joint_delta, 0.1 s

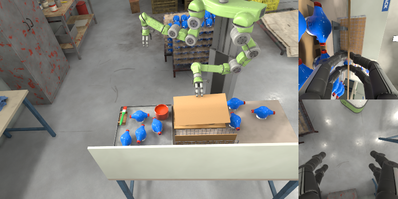R joints 68 9 83 22 116 152 15, 262 -650 284, 0 0 -100, 84 55 0, 111, tips 19 -64 146, 18 64 147, -18 64 147, -18 -64 147. L joints -44 -40 59 81 -33 -114 -62, 454 164 225, 66 67 -34, 24 25 94, 0, tips 18 7 146, 18 -6 146, -18 -6 146, -18 7 145. Torso joints 721. Base. Camera 1358 822 1396, -38 -57 -73, -74 66 -12

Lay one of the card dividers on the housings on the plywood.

R500501499500500500500501t500499500i500501500m500500500r500501500 L408560419402456415678500t500468478i500543464m500544463r500458467 B500500500
